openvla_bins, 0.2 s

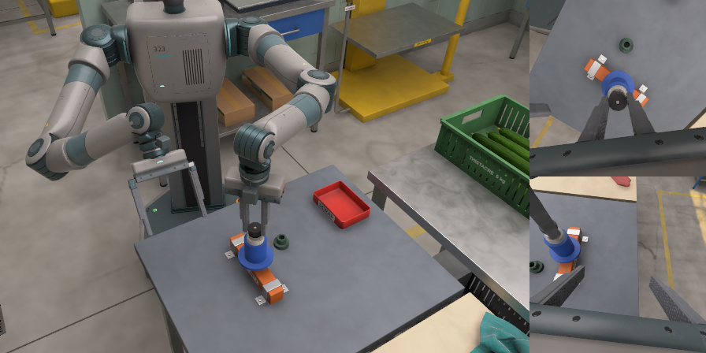R -217 109 1182, 26 96 14, -89 29 -34, 128. L -23 124 1178, -1 75 66, 96 18 -20, 35. Base. Camera 1049, 1 -75 -66

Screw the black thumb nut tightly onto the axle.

128 128 128 128 128 128 255 128 128 127 128 128 128 46 128 128 128
